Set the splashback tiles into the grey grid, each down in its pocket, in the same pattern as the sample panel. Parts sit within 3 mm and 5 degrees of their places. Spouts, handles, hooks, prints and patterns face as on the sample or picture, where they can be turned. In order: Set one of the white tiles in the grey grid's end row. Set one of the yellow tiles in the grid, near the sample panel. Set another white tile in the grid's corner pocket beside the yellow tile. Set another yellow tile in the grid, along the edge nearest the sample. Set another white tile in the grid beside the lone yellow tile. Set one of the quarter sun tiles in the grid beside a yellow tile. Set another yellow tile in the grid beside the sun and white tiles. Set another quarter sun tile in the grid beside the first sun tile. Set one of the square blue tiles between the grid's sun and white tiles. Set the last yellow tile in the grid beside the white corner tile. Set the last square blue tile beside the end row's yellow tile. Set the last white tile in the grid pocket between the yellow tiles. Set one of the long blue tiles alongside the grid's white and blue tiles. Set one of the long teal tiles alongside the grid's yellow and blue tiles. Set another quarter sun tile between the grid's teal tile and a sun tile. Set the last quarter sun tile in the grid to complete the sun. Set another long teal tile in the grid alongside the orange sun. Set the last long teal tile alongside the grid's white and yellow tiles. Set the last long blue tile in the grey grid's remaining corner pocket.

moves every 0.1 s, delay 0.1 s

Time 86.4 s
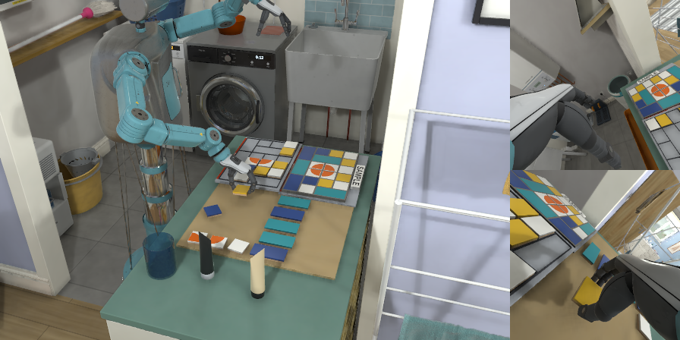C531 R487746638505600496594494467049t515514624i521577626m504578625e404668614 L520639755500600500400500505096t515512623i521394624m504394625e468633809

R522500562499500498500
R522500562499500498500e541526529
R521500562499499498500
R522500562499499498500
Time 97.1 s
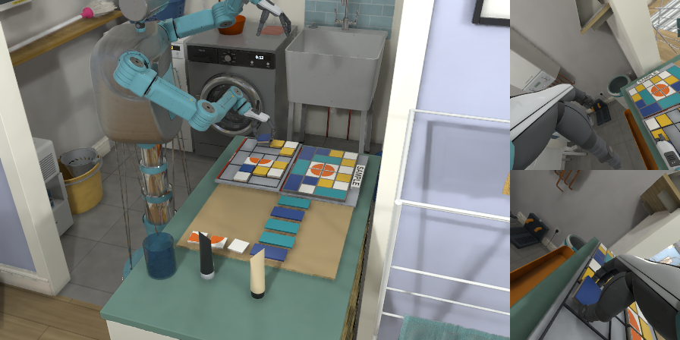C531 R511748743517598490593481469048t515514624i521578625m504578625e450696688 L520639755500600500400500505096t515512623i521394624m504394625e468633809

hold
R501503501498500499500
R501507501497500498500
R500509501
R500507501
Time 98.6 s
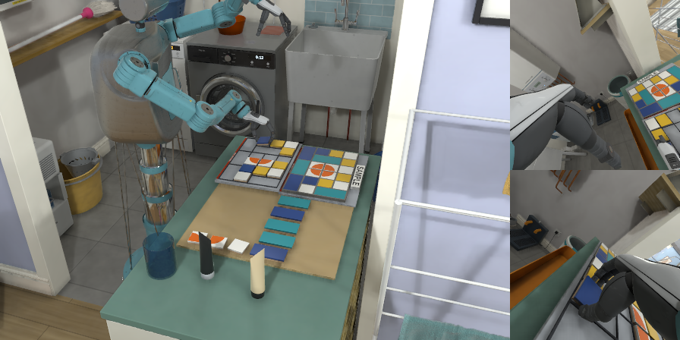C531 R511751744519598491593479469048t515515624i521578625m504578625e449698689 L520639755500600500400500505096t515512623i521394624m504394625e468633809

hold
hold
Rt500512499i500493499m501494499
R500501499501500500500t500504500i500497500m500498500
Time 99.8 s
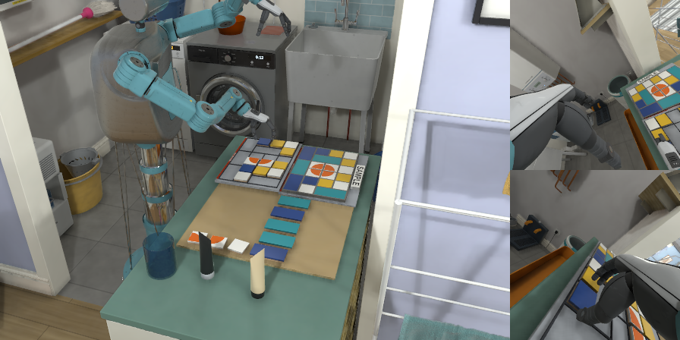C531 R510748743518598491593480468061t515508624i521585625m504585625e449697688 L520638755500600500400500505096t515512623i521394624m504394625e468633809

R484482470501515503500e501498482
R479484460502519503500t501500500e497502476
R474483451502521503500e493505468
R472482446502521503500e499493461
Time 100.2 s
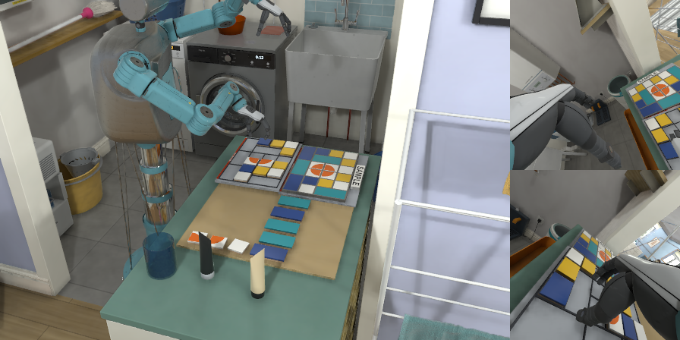C531 R504741732513599491586484451063t515507624i521586625m504586625e449697680 L520638755500600500400500505096t515512623i521394624m504394625e468633809

R471488445502521503500e512466454
R471495444502521503500e515452452
R471499441502521504500e506456454
R470500441503521504500e495466455
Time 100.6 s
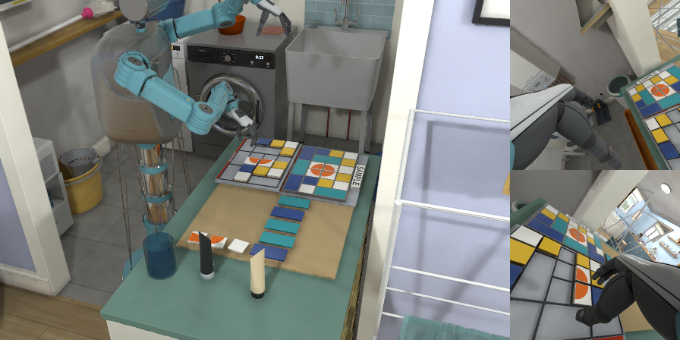C531 R490735707507599492566489425063t515507624i521586625m504586625e452686662 L520639755500600500400500505096t515512623i521394624m504394625e468633809

R469500442504522503500e489469456
R469501442504522503500e484472457
R472501447503521502500e478482460
R475501453503520502500e474492465
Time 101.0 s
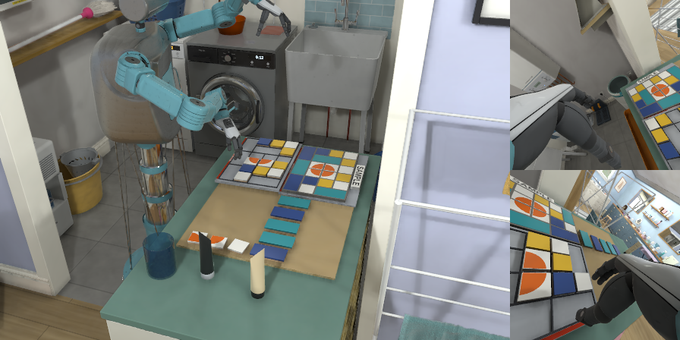C531 R479735687503600496544495410063t515507624i521586625m504586625e447673644 L520639755500600500400500505096t515512623i521394624m504394625e468634809

R481500465503516502500e477496474
R487500477502512501500
R494500488
hold
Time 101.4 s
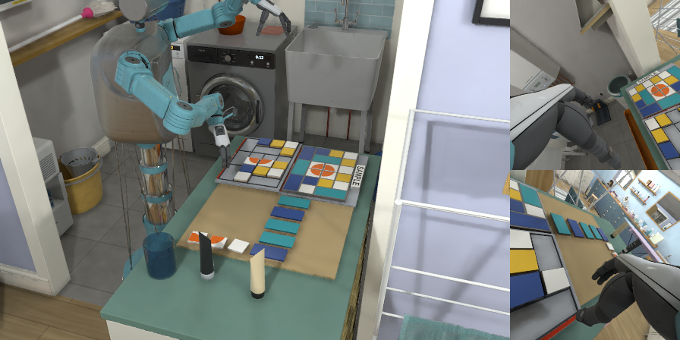C531 R470735671501600500521500402063t515507624i521586625m504586625e438671632 L519638755500600500400500505096t515512623i521394624m504394625e468633809

hold
hold
R500500500500501500500
B499497507
B496490519
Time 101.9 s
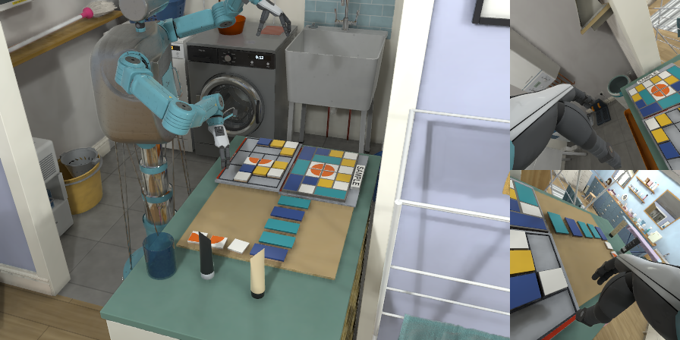C531 R470736671500600500521500402063t515507624i521586625m504586625e437671631 L520639755500600500400500505096t515512623i521394624m504394625e468633809

B493483534
B491476548
B489471559
B488467566
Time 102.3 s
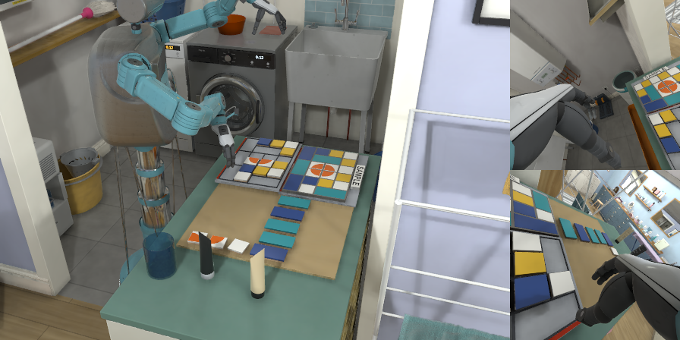C531 R474735673500600500531500405063t515507624i521586625m504586625e445671630 L514638763500600500400500494096t515512623i521394624m504394625e459633810

B488465571
B488465572
B488466569
B488469564
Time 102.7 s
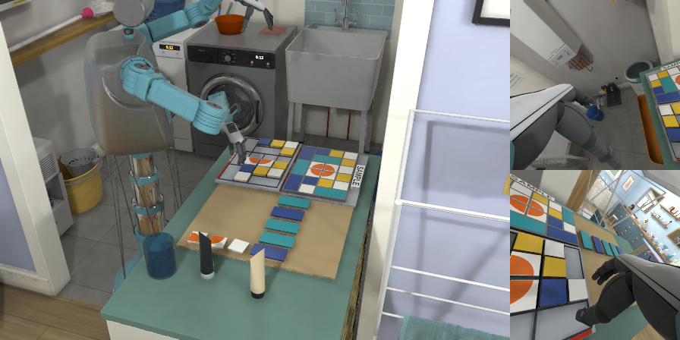C531 R482736678500600500549500413063t515507624i521586625m504586625e462671631 L504638774500600500403500475096t515512623i521394624m504394625e439633810

B490473555
B492478544
B495485530
B497493515
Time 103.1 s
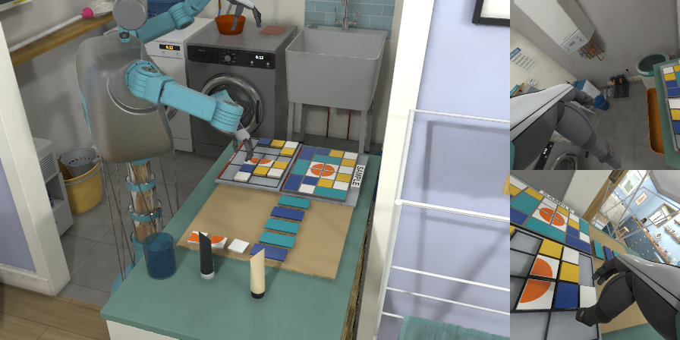C531 R488736684500600500564500423063t515507624i521586625m504586625e476671634 L492638782500600500409500458096t515512623i521394624m504394625e423633806

hold
hold
hold
hold
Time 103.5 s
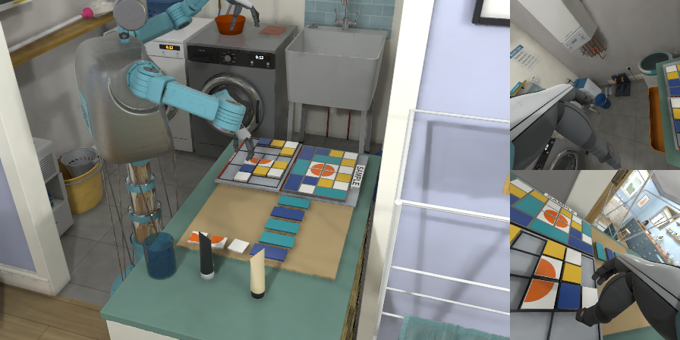C531 R488735684500600500565500424063t515507624i521586625m504586625e478671634 L491639783500600500410500457096t515512623i521394624m504394625e420633805

hold
hold
hold
R500501491500504500500t500497500i500503500m500503500
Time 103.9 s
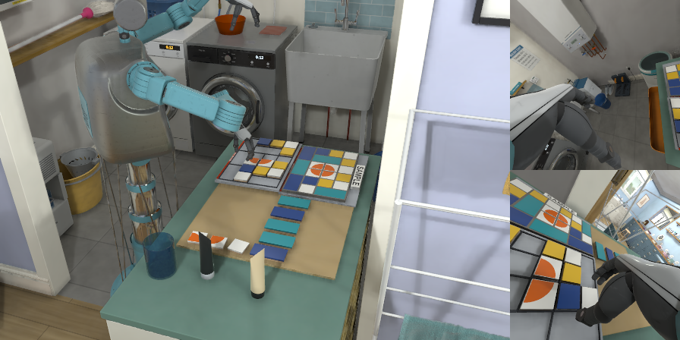C531 R488736684500600500565500424063t515507624i521586625m504586625e478671634 L491639783500600500410500457096t515512623i521394624m504394625e420633805

R500502479500509500500t500496500i500504500m500504500
R499504464500513500500
R499506452500516500500
R499507442500518500500
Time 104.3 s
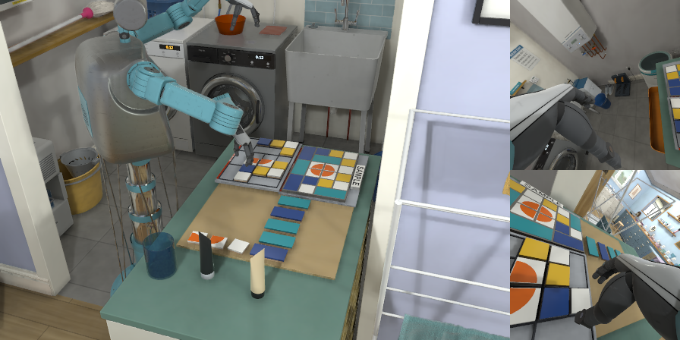C531 R488737674500600500554500416070t515504624i521589625m504589625e476671628 L491639783500600500410500457096t515512623i521394624m504394625e420633805

R499507437500519500500
R499507434500519500500
R500507433500518500500
R500507433500518500500
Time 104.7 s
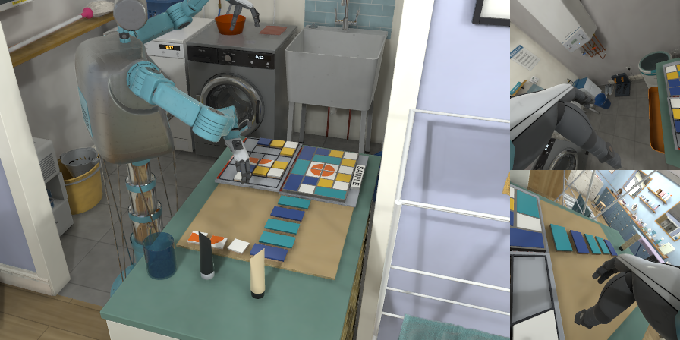C531 R487740648500600501529501404071t515504624i521589625m504590625e465666609 L491639783500600500410500457096t515512623i521394624m504394625e420633805

R499507434499518500500
R499507434499518500500
R499507434500518500500
R499507434500518500500
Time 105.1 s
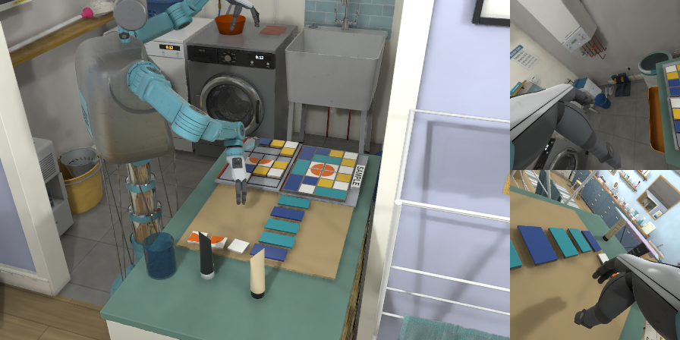C531 R486743620500600500504500400071t515504624i521589625m504590625e451659596 L491639783500600500410500457096t515512623i521394624m504394625e420633805

R500506434500518500500
R499506434500519500500
R499506435500518500500e487495493 Le500499500
R499505441499517500500
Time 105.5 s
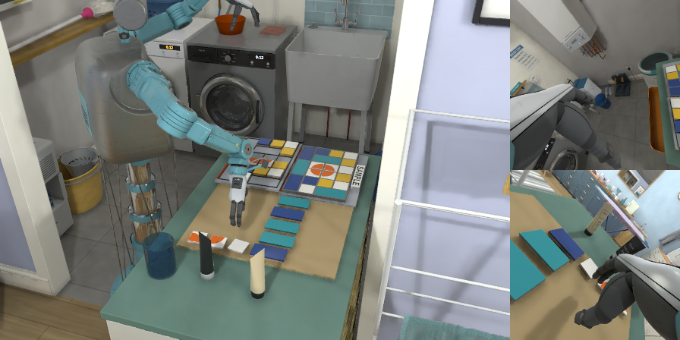C531 R485746592500600501477501403071t515504624i521589625m504590625e442653591 L491639783500600500410500457096t515512623i521394624m504394625e420633805

R500504449499516500500
R500508462499513500500
R500511475500510500500
R500511488
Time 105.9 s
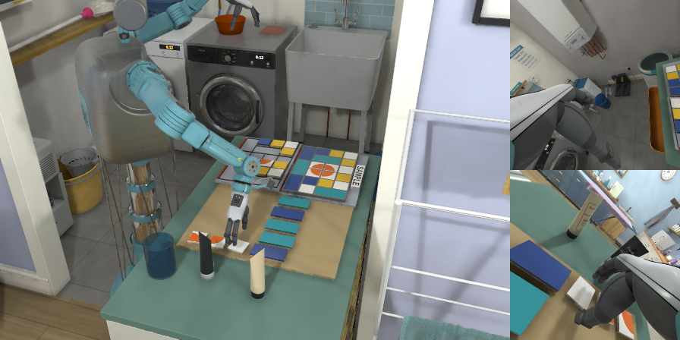C531 R485749573500600501457500410071t515504624i521589625m504590625e440653590 L491638783500600500410500457096t515512623i521394624m504394625e420633805

R500509496
R500506500
R500504501
R500502501
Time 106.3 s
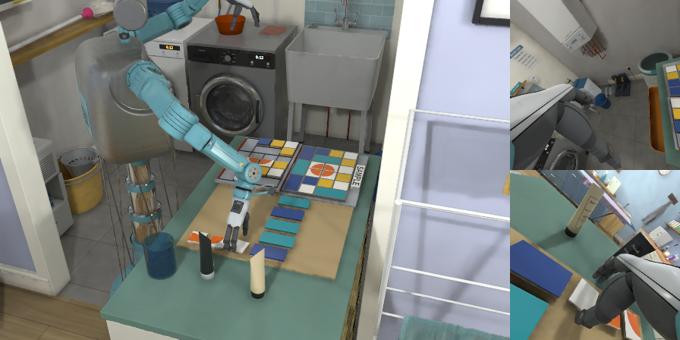C531 R485752571500600501455501411071t515504624i521589625m504590625e443655591 L491638783500600500410500457096t515512623i521394624m504394625e420633805

hold
R500500500
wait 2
R500508500500501500500t500506500i500494500m500494500
R500515500t500512500i500489500m500489500
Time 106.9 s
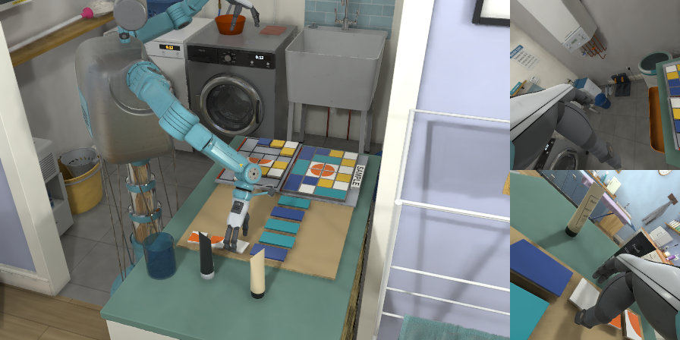C531 R485752571500600501454501411071t515504624i521589625m504590625e443655592 L491639783500600500410500457096t515512623i521394624m504394625e420633805

R500512500t500513500i500488500m500488500
Rt500511500i500490500m500489500
Rt500502500i500499500m500500499
R500499500t500508499i500497499m500500499
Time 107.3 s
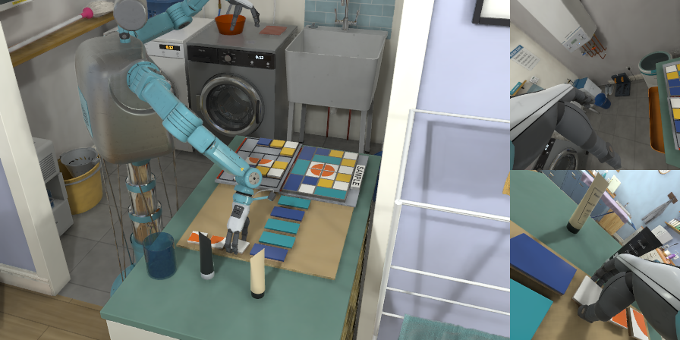C531 R485756571500600500454500411050t515514624i521579626m504579626e445657593 L491639783500600500410500457096t515512623i521394624m504394625e420633805

R500493500t501515498i500493499m500498499
R500486501499499500500
R503481509499495500500t501515498i499488499m501492499
R506480519500490500500t501515498
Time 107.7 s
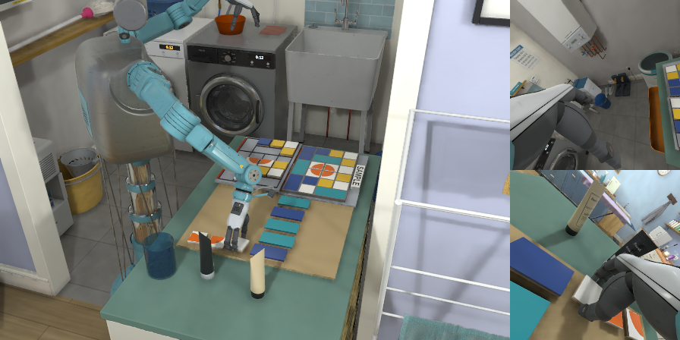C531 R485753572500600500455500411049t515516624i521579625m504580625e444655592 L491639783500600500410500457096t515512623i521394624m504394625e420633805

R511482534500485501500
R514486546499481501500
R518492556499478501500
R520497561499478501500
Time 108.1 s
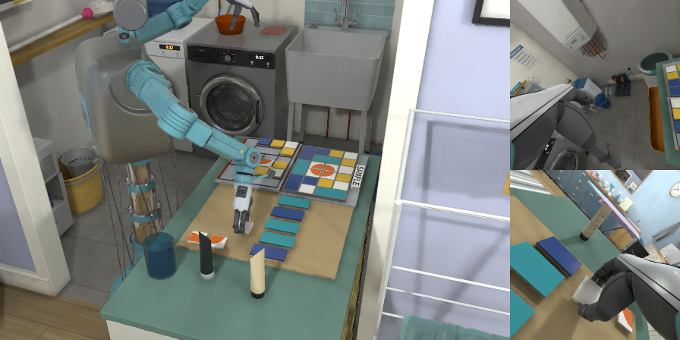C531 R490746587499600499477499403049t515515624i521578626m504579625e442653591 L491638783500600500410500457096t515512623i521394624m504394625e420633805

R520500563499478501500
R520500564499478500500
R520500564499478500500e528513521
R520500564499479500500
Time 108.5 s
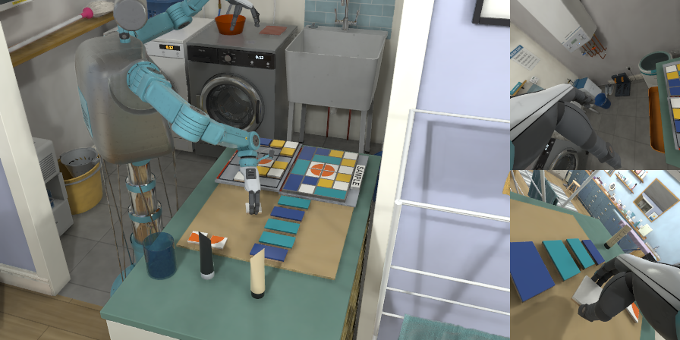C531 R499745613499600497509497400049t515515624i521578626m504579625e451659596 L491639783500600500410500457096t515512623i521394624m504394625e420633805

R520500564499479500500
R519501563499478501500
R520500563499478500500
R520499563499478500500
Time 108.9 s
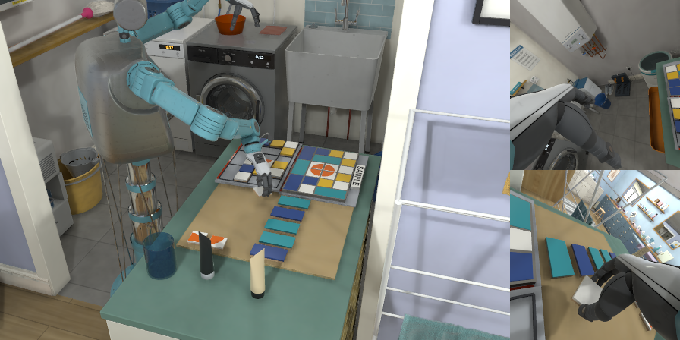C531 R507746639500600495539495408049t515515624i521578626m504579625e463665608 L491639783500600500410500457096t515512623i521394624m504394625e420633805

R519499564499478500500
R519500564499478499500e522508540
R519500564499478499500e520506541
R520500563499478499500e517505541
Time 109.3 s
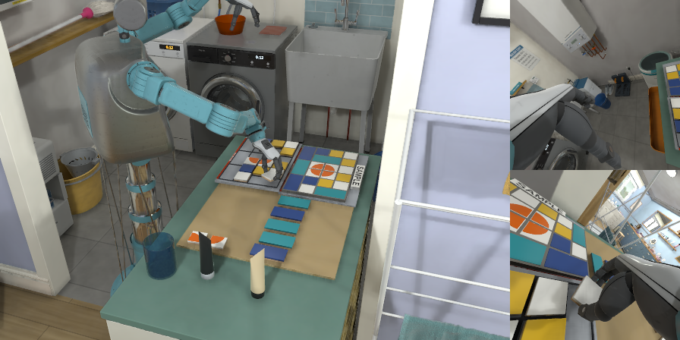C531 R515745662502600493563493422049t515515624i521578626m504579625e474670623 L491638783500600500410500457096t515512623i521394624m504394625e420633805

R520500563499479499500e514505542
R519499562500479499500e512503542
R517499557500479499500
R515500549499480499500
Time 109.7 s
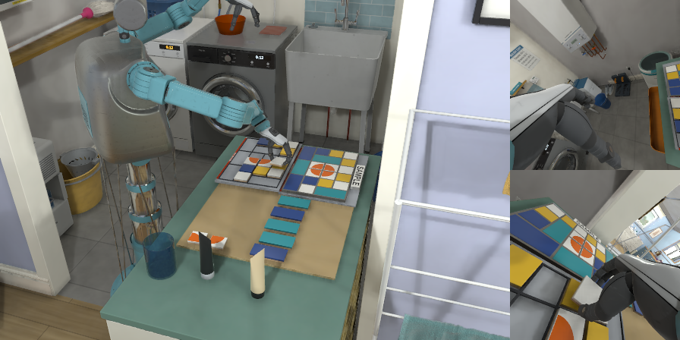C531 R524745688505600492583491445049t515515624i521578626m504579625e480671641 L491639783500600500410500457096t515512623i521394624m504394625e420633805

R511500536500484499500
R507500524500489499500
R503502511500494500500
R501505503
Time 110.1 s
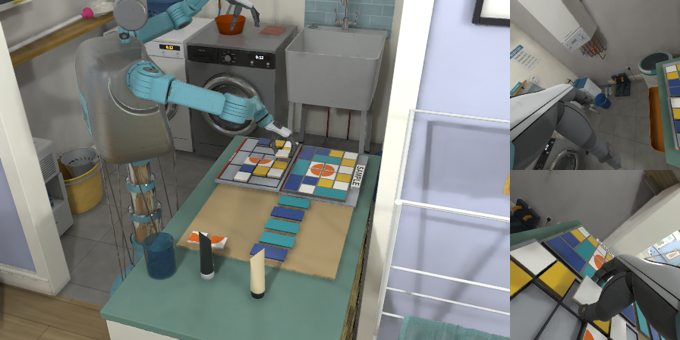C531 R529745705508599492594490467049t515515624i521578626m504579625e482672651 L491638783500600500410500457096t515512623i521394624m504394625e420633805

R500506500
R500504500501500499500
hold
hold
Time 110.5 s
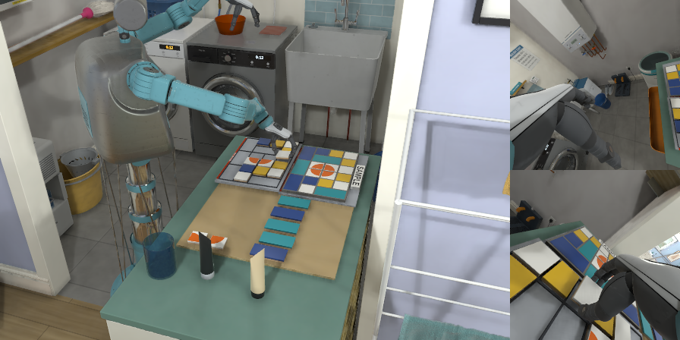C531 R529747705508599493594490468049t515515624i521578626m504579625e482673652 L491639783500600500410500457096t515512623i521394624m504394625e420633805

R500500499
hold
hold
R500503499
R501507499
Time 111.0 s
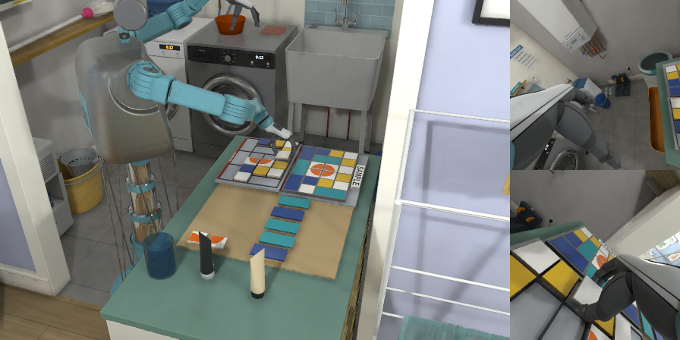C531 R529747705508599493594490468049t515515624i521578626m504579625e482673651 L491639783500600500410500457096t515512623i521394624m504394625e420633805

R501508499
R500507500t501516497i500490498m499494499
R498505501502500499500
R497503501504500499500
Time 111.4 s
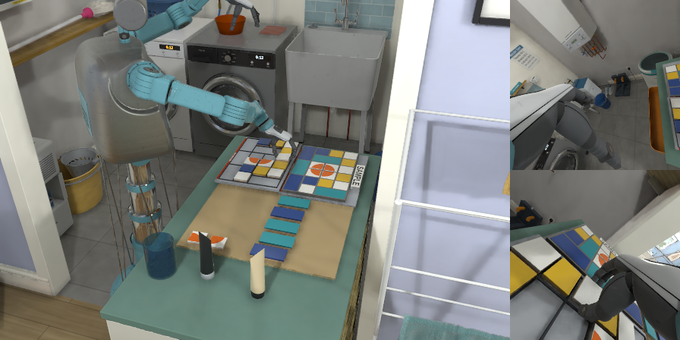C531 R530750705508599493594490468049t515515624i521578625m504579625e481675652 L491639783500600500410500457096t515512623i521394624m504394625e420633805

R498501500504500499500
hold
hold
hold
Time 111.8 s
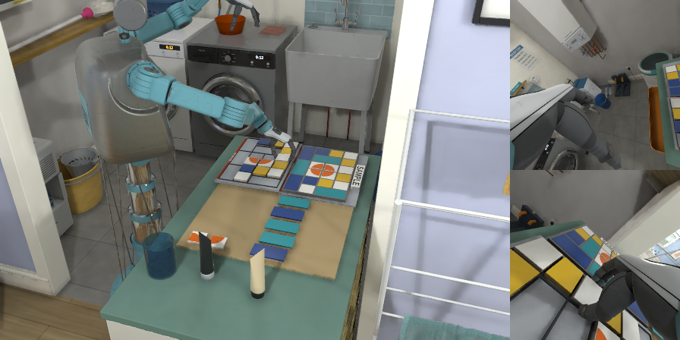C531 R529751705510599498594490468049t515515624i521578625m503579625e481676650 L491638783500600500410500457096t515512623i521394624m504394625e420633805

R501500500t500508499i500495499m500497499
R501500500500500501500t501500500i500499500m500499500
Rt500499500i500501500m500501500
Rt500499500i500502500m500502500
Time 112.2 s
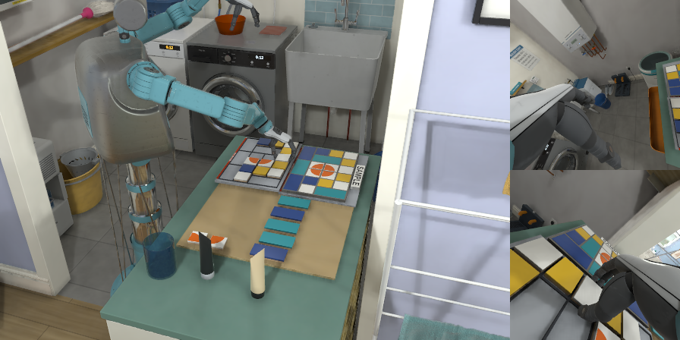C531 R529751705509600498594491468051t515513624i521579625m503579625e481676650 L491639783500600500410500457096t515512623i521394624m504394625e420633805

R500498500500500501500t500499500i500502500m500503500
R500496500t500498500i500503500m500503500
R500491500t500495500i500505500m500505500e502492499
R500487498500501500500m501504500
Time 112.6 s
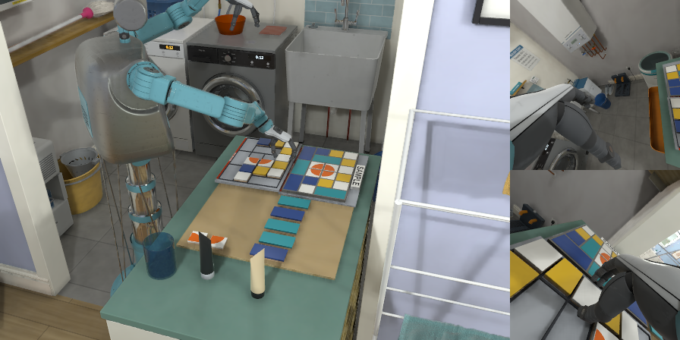C531 R529751705508600498594492468054t515512624i521581625m503582625e481675650 L491639783500600500410500457096t515512623i521394624m504394625e420633805

R499490490500505500500
R497496480500509500500
R495500465500514499500
R494501452499518499500
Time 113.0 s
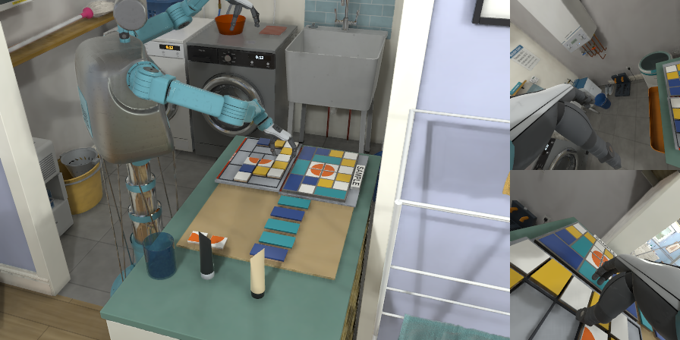C531 R528747699508600497591491460063t515508624i521585625m504586625e481673647 L491639783500600500410500457096t515512623i521394624m504394625e420633805

R493500441499520499500e493496467
R492500436499520499500e491494463
R491500433499520499500e488494461
R491501433498520499500e486494463
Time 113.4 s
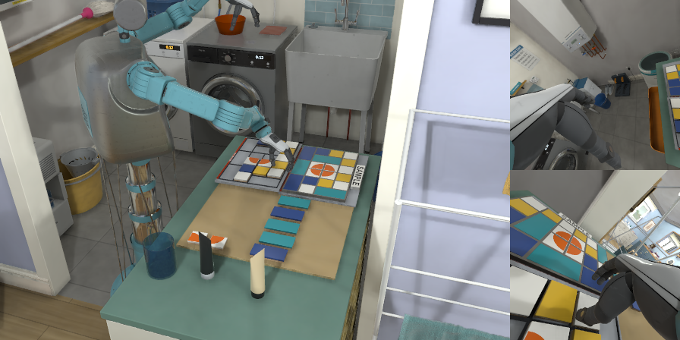C531 R525747675509599494576489436063t515508624i521585625m504586625e478672634 L491639783500600500410500457096t515512623i521394624m504394625e420633805

R492500433498520499500e485493466
R491501433498520499500e483492466
R491500433498520499500e482492468
R492500433498520500500e482491471
